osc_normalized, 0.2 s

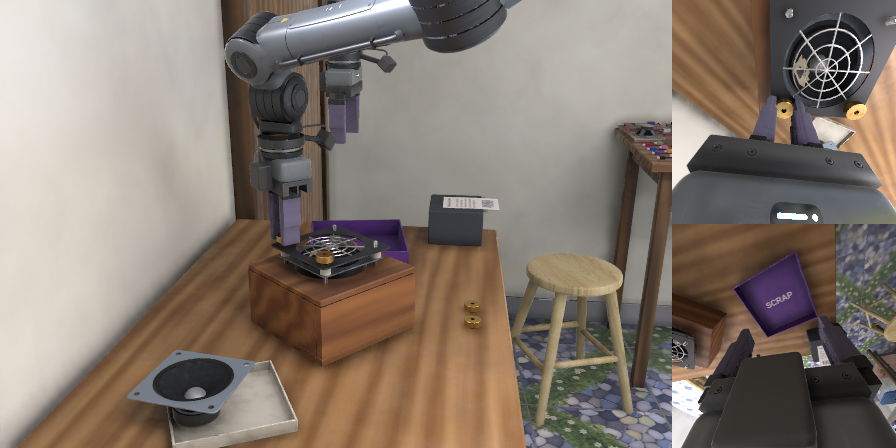R 548 -58 244, 0 0 -100, 0 -100 0, 94. L 555 287 155, 0 0 -100, -73 69 0, 23. Base. Camera 219 1211 508, 25 -91 -33, -97 -26 -2

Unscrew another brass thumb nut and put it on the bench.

[0.000, 0.000, 0.000, 0.000, 0.000, 0.000, -1.00, 0.002, -0.005, 0.000, -0.009, -0.002, 0.237, 0.25, 0.000, 0.000, 0.000]
